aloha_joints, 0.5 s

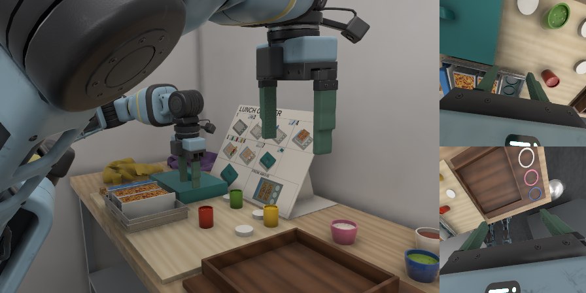R joints -3 137 57 87 128 -102 36, 481 -307 296, 0 0 -100, 0 -100 0, 110. L joints 134 43 -92 105 102 -95 72, 495 199 98, 0 1 -100, 17 -99 -1, 60. Torso joints 362. Base. Camera 214 -699 380, 38 90 -20, 92 -39 -3
[2.343, 0.745, -1.607, 1.835, 1.779, -1.657, 1.264, 0.54, -0.047, 2.386, 0.988, 1.524, 2.232, -1.781, 0.629, 1.00, 0.362, 0.000, 0.000, 0.000]

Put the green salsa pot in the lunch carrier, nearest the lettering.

[2.302, 0.491, -1.624, 1.363, 1.731, -1.655, 1.056, 0.54, -0.046, 2.386, 0.988, 1.524, 2.232, -1.782, 0.629, 1.00, 0.361, 0.000, 0.000, 0.000]
